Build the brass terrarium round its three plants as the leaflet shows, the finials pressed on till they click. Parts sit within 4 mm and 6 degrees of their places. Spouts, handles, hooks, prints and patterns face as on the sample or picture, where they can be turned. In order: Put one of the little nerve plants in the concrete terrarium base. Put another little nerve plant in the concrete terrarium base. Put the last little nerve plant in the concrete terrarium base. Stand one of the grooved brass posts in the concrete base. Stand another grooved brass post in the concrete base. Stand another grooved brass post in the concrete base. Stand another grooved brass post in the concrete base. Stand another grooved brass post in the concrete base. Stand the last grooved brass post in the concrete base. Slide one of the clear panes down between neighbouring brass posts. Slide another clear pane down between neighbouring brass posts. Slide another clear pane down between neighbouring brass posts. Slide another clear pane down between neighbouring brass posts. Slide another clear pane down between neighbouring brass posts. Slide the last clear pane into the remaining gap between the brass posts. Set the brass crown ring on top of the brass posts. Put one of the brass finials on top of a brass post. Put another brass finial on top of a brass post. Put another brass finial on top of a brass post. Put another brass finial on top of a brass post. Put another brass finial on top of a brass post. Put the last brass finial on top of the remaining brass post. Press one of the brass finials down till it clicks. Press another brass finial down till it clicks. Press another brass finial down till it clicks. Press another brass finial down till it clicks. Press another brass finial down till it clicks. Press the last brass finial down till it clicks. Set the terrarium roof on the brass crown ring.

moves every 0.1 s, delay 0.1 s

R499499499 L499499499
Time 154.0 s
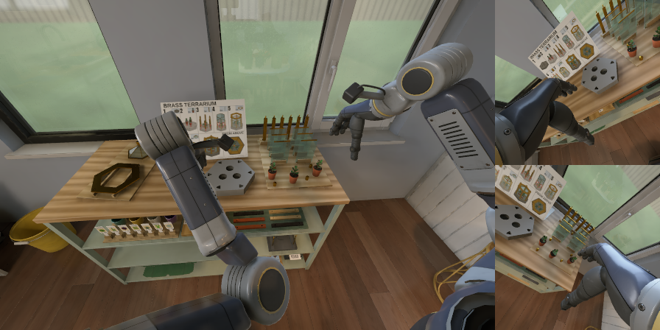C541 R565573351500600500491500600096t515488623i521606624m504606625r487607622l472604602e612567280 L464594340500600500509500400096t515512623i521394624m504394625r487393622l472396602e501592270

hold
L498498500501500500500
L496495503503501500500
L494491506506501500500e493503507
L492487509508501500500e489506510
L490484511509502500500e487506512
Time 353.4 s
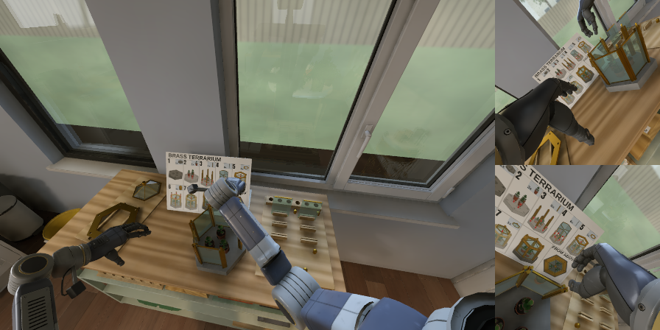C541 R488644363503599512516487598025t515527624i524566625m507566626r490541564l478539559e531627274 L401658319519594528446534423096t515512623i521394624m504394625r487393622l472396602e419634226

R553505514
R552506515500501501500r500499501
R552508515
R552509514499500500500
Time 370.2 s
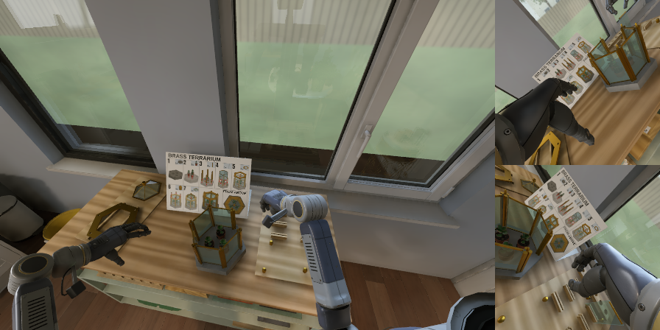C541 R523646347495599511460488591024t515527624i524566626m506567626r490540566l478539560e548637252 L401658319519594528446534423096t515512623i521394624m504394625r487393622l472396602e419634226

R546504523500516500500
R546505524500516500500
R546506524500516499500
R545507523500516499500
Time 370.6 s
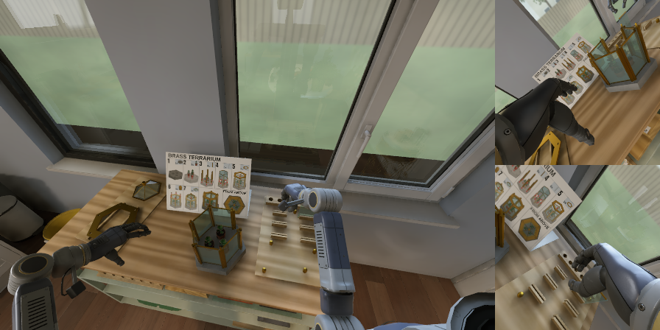C541 R543649358498599511483488598024t515527624i524566626m506567626r490540566l478539560e548636258 L401658319519594528446534423096t515512623i521394624m504394625r487393622l472396602e419634226

R544507523500516500500
R543509522500515500500
R540510521500514500500
R534511517501512499500
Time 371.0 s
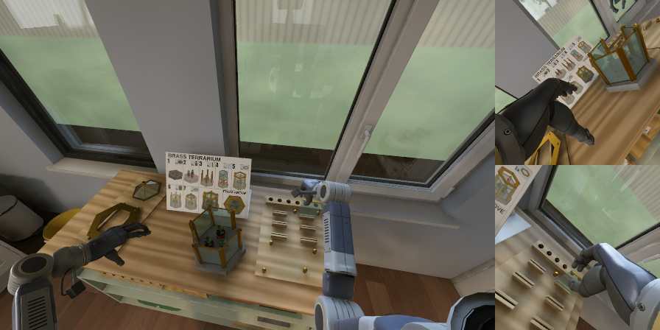C541 R560652366500599511503489599024t515527624i524566626m506567626r490540566l478539560e549634264 L401658319519594528446534423096t515512623i521394624m504394625r487393622l472396602e419634226

R527512514501509499500
R518512509500506500500
R511511504500504500500
R505507501
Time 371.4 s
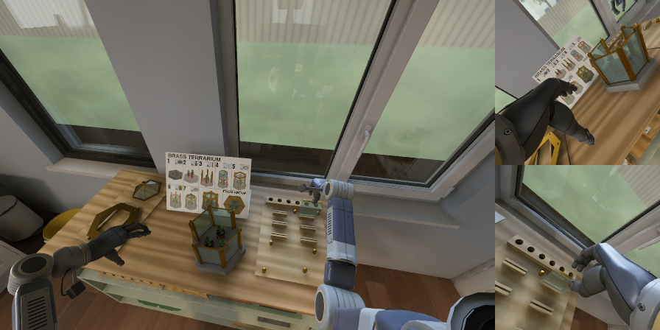C541 R571658372502599511516489598024t515527624i524566626m506567626r490540566l478539560e551633268 L401658319519594528446534423096t515512623i521394624m504394625r487393622l472396602e419634226

R502504500
hold
R500500499
hold
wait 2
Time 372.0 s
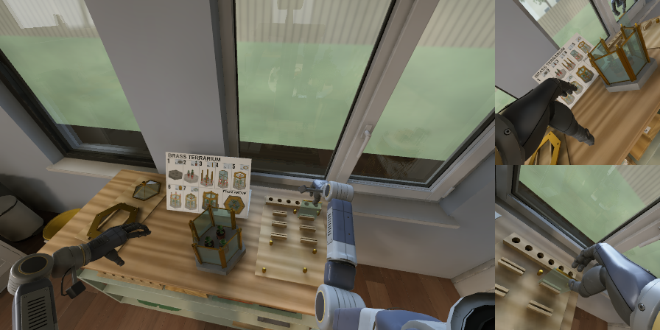C541 R571659372502599511516489598024t515527624i524566626m506567626r490540566l478539560e551633268 L401658319519594528446534423096t515512623i521394624m504394625r487393622l472396602e419634226

hold
hold
R499499499
hold
R500500499
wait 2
R501504499t500504500i500495500m500495500
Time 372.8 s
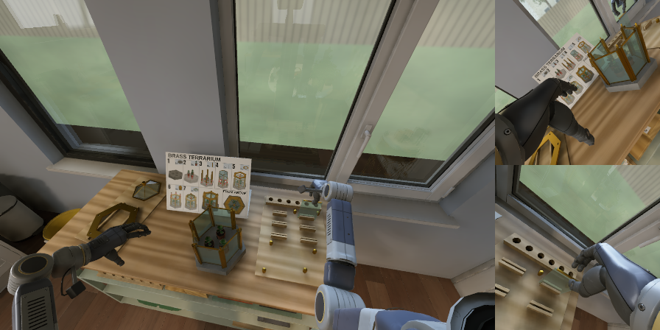C541 R571660372502599511516489598024t515527624i524566626m506567626r490540566l478539560e551633268 L401658319519594528446534423096t515512623i521394624m504394625r487393622l472396602e419634226

R501509499501501500500t500505500i500494500m500494500
R501515499i500494500m500494500
R501519498t500504500i500494500m500494500
R501517498t500504500i500494500m500494500
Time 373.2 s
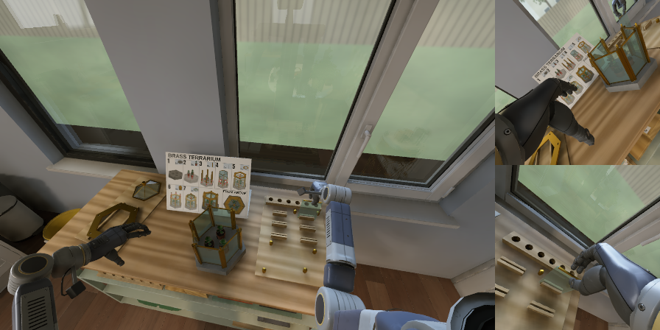C541 R571664373502599512517488598013t515532624i524560626m506560626r490540566l478539560e551633266 L401658319519594528446534423096t515512623i521394624m504394625r487393622l472396602e419634226

R500512499t500504500i500494500m500494500
R500506499t499504500i500494499m500494499
Rt499504500i500495499m500495499
Rt500505500
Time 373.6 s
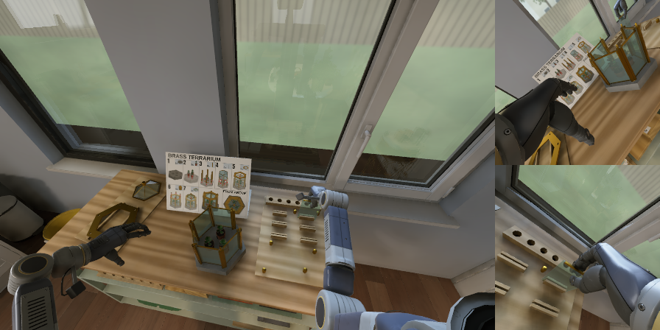C541 R571669372502599512517488598001t515536625i524553625m506553625r490540566l478539560e550634266 L401658319519594528446534423096t515512623i521394624m504394625r487393622l472396602e419634226

Rt502517493i497492497m499493496r500500499l501501499
Rt505534482i495484492m498485490r500500497l501500497
Rt507544470i493477487m498478484l501500497
Rt507542472m498479485r500500497l501500497
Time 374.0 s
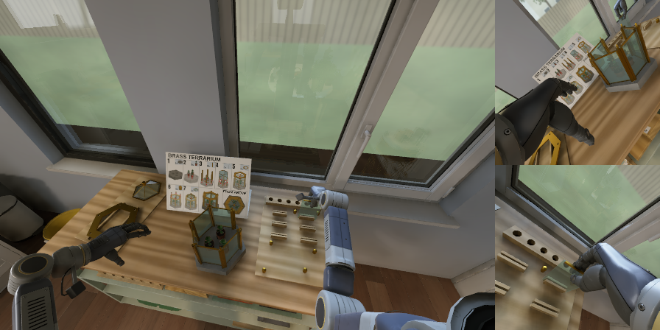C541 R571669372502599512517488598000t515540624i523552625m507552625r490540564l479539558e550634266 L401658319519594528446534423096t515512623i521394624m504394625r487393622l472396602e419634226

Rt507542472i494476487m497478486r500500497l501500497
Rt507542473r500500497
R501497499r500500497l500500498
R501496499
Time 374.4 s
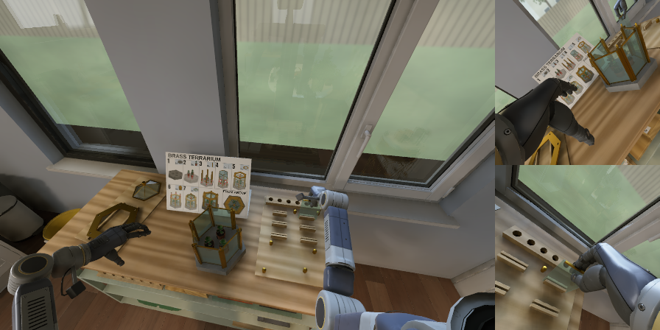C541 R571669372502599512517488598000t515540623i524551625m506551625r490540561l480539555e550634266 L401658319519594528446534423096t515512623i521394624m504394625r487393622l472396602e419634226

R500491500m498478485r500501497l500501498
R500486499
R499479499
R497473498500498500500r499501499l500501499
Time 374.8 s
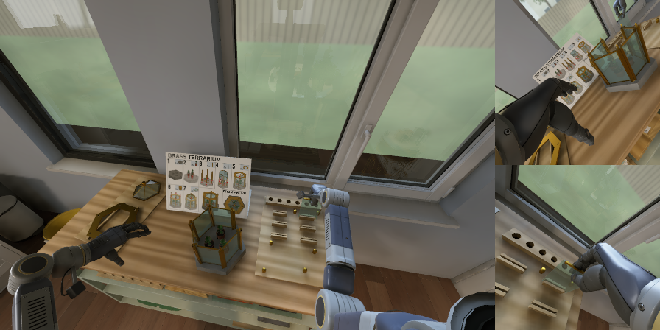C541 R571665372502599512517488598000t515540623i524551625m506551625r491540558l479540552e550633267 L401658319519594528446534423096t515512623i521394624m504394625r487393622l472396602e419634226

R490472495500492500500
R483474492500487500500
R478477491500484499500r500501499l500501499
R476479490500482499500
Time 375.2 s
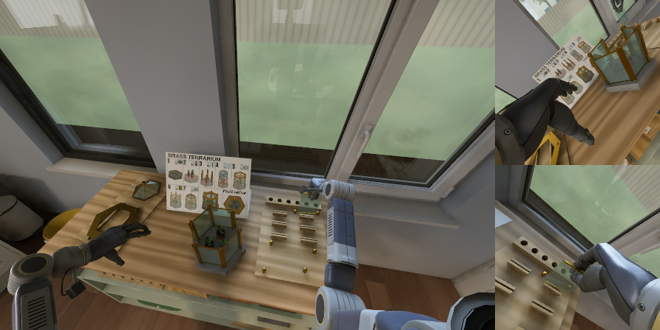C541 R565653370501599512503488599000t515540623i524551625m506551625r490541557l479541552e551633267 L401658319519594528446534423096t515512623i521394624m504394625r487393622l472396602e419634226

R475481490500481500500
R475482490500481500500
R475483490500481500500
R475483490500481500500
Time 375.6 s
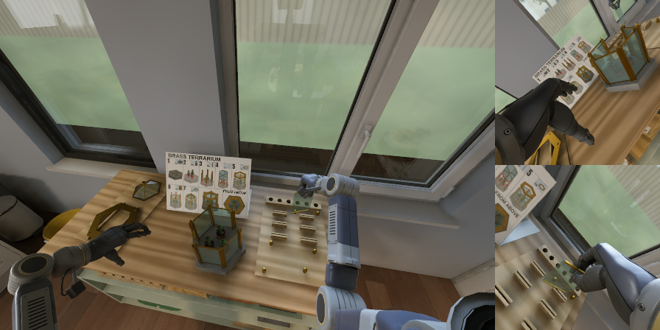C541 R554645366499599512475488596000t515540623i524551625m506551625r490542556l478542551e551633269 L401658319519594528446534423096t515512623i521394624m504394625r487393622l472396602e419634226

R475484490500481500500
R475485490500481500500
R475485490500481500500
R475485490500481500500
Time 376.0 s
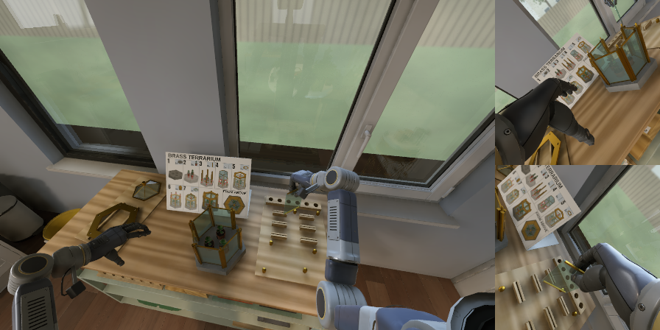C541 R543639362496599512448488585000t515540623i524551625m506551625r490542556l478542551e552631272 L401658319519594528446534423096t515512623i521394624m504394625r487393622l472396602e419634226

R474486490500481500500
R474486490500481500500
R475486490500481500500
R475486490501481500500
